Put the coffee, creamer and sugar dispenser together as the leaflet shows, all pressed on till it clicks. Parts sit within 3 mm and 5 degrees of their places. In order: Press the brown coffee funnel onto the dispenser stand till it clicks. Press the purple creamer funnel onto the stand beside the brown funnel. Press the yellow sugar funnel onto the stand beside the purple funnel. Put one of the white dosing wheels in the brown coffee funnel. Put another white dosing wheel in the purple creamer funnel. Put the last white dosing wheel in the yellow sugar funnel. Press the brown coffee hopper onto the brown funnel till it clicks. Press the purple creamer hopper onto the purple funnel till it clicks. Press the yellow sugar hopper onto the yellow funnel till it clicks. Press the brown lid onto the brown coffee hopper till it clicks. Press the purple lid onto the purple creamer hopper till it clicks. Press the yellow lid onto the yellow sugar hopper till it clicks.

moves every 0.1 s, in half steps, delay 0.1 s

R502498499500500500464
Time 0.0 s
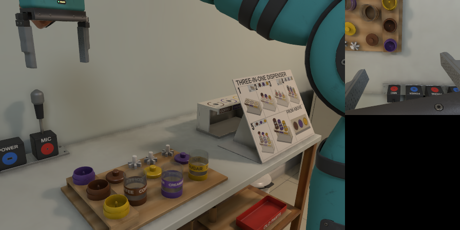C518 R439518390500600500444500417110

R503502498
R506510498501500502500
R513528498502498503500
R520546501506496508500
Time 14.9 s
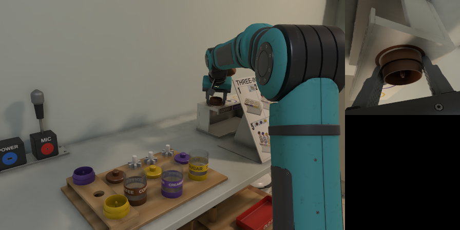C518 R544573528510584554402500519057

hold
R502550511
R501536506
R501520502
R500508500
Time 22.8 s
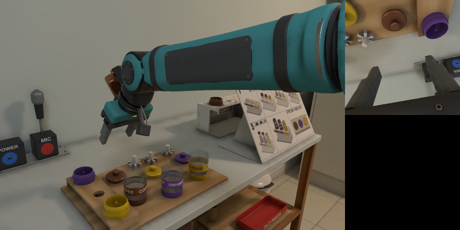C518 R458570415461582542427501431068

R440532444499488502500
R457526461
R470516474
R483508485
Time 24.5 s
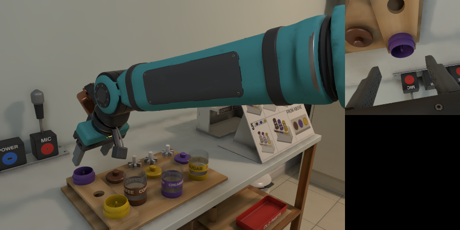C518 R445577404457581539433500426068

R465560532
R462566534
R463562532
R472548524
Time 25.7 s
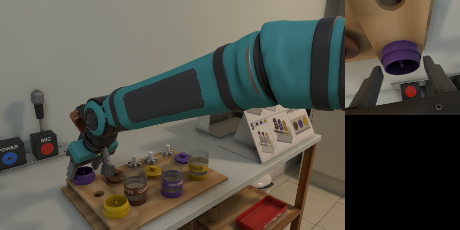C518 R437592411457582539433500426052

R501496498500500500490
R501496498500500500490
R501496498500500500490
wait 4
R503490499
R503480499
R503462499
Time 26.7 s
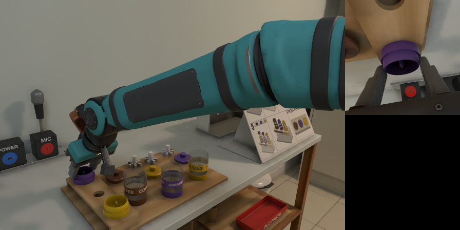C518 R437591411457582539433500426051

R504448502
R514448516500502500500
R526452536500504500500
R544460563500510500500
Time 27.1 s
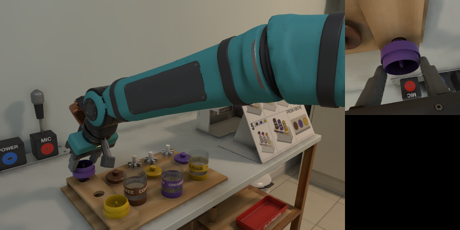C518 R438585412457582539433500426051

R559462587500514500500
R575462608502520501500
R586464621503524499500
R593464630503528499500
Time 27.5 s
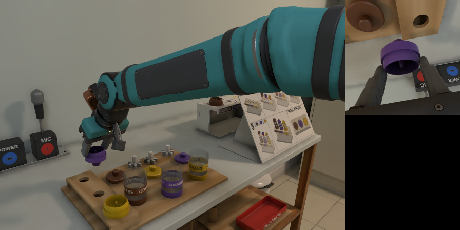C518 R445580423459582541428499430051

R595464635503530499500
R596466637501532498500
R598468636501534498500
R598468635501536498500
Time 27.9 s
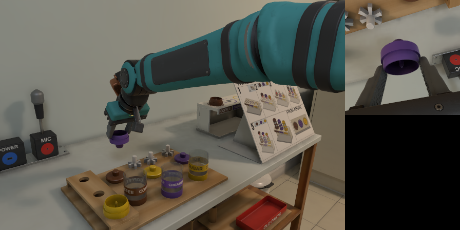C518 R458575442465582546419499441051

R598466636502538500500
R597468636502538500500
R599468634502540500500
R599468635502540498500
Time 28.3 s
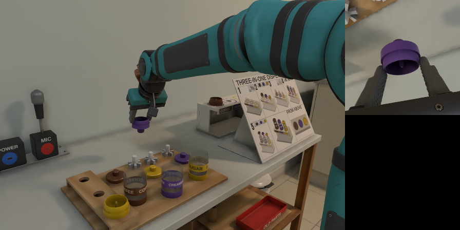C518 R473570463475582552410499457051

R599468635502542498500
R598466634502542498500
R599468633502542500500
R599466632502542500500
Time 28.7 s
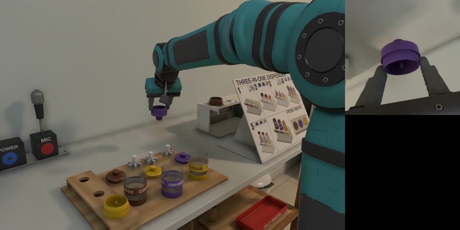C518 R487566483486582556403499476051

R600466632502540500500
R600466632502540498500
R600466630501538498500
R601466629502538499500
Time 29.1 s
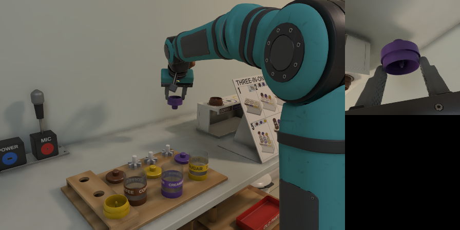C518 R502562503497582557400499497051

R604466627502538499500
R606466624502536499500
R610470619502534499500
R614478610502530499500
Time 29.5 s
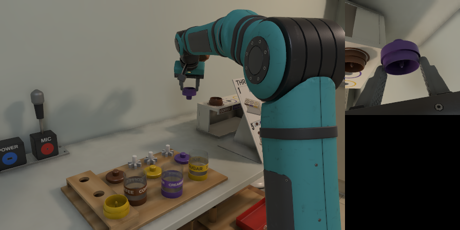C518 R517557523509582557401499516051

R621488597502528499500
R619502574502524499500
R614514551502520499500
R600520528502516499500
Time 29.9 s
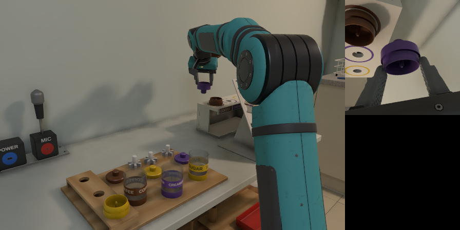C518 R534555539517582555405499531051

R585522516502512499500
R563516509
R542510505
R524502503500502500500
